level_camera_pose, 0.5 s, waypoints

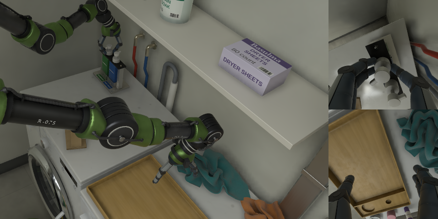R 188 948 703, 0 100 0, 93 0 36, 126, tips 0 -75 146, 12 74 147, -12 74 147. L -128 918 1388, -2 100 -1, 98 2 20, 28, tips 0 23 146, 12 -23 147, -12 -21 147. Base. Camera 1086, 10 67 73, 99 -15 0
R547737426500600500593500536126t500500500i500500500m500500500 L468730597498600499598502520028t500500500i500500500m500500500 B500500500

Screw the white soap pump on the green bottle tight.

L468730597500600500591500460030t500502500i500498500m500498500
